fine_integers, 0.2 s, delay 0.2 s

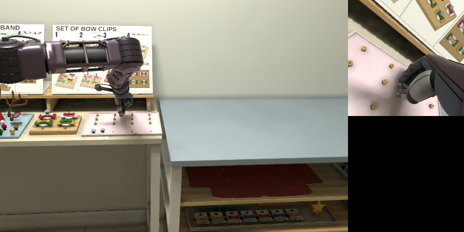R 574 -214 41, 0 0 -100, 97 25 0, 12, tips 13 26 104, 20 49 105, 5 51 106, -8 34 53, -18 34 47. Base. Camera -618 -817 578, 88 28 -38, 31 -95 3
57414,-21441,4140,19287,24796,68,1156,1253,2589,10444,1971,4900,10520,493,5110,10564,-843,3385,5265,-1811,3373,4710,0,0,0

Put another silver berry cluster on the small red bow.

57358,-21208,4501,19289,24816,53,0,1274,3114,10326,1921,4643,10444,491,4821,10468,-849,3390,5313,-1780,3331,4739,0,3,-1
